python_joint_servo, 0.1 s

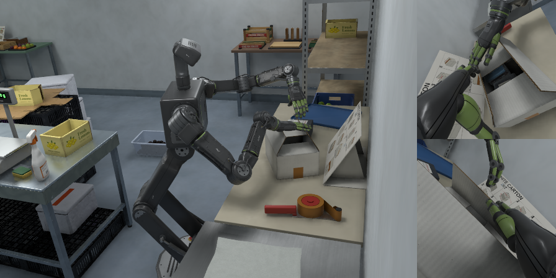R joints 44 13 -51 110 14 -78 36, 512 40 966, 28 13 -95, 85 42 31, 31, tips 55 104 75, 26 145 95, 4 154 102, -18 145 98, -41 123 85. L joints 73 43 -53 78 100 -87 -47, 537 212 1036, -1 0 -100, -20 98 0, 96, tips 15 37 106, 21 -129 107, 4 -130 108, -13 -131 104, -31 -125 83. Torso joints 434. Base. Camera 371 -1768 1845, -13 90 -42, 99 10 -9
right.servo_j([0.767, 0.230, -0.896, 1.925, 0.249, -1.360, 0.631])
right.gripper.move(0.031)
right.move_thumb(0.055, 0.104, 0.075)
right.move_index(0.026, 0.145, 0.095)
right.move_middle(0.004, 0.154, 0.102)
right.move_ring(-0.018, 0.145, 0.098)
right.move_little(-0.041, 0.123, 0.085)
left.servo_j([1.276, 0.752, -0.925, 1.354, 1.737, -1.516, -0.814])
left.gripper.move(0.096)
left.move_thumb(0.015, 0.037, 0.106)
left.move_index(0.021, -0.129, 0.107)
left.move_middle(0.004, -0.130, 0.108)
left.move_ring(-0.013, -0.131, 0.104)
left.move_little(-0.031, -0.125, 0.083)
torso.move(0.434)
base.move(0.000, 0.000, 0.000)

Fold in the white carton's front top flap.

right.servo_j([0.730, 0.216, -0.921, 1.942, 0.205, -1.398, 0.670])
right.gripper.move(0.029)
right.move_index(0.027, 0.142, 0.098)
right.move_middle(0.004, 0.154, 0.101)
right.move_ring(-0.018, 0.145, 0.097)
right.move_little(-0.040, 0.123, 0.083)
left.servo_j([1.276, 0.752, -0.925, 1.351, 1.737, -1.517, -0.815])
left.move_index(0.021, -0.130, 0.108)
